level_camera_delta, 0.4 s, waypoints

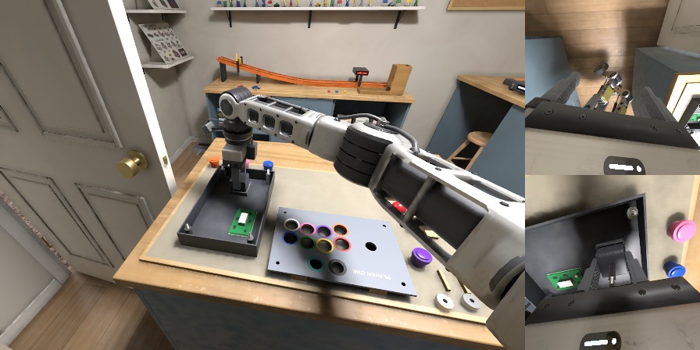R -63 366 483, -4 100 2, 19 -1 98, 44. L -409 225 -10, 0 100 0, 42 0 91, 110. Base. Camera 420, 0 59 81, 100 0 0

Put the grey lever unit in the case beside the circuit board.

R500503500500500500493 L500500501500500500500 B500500500
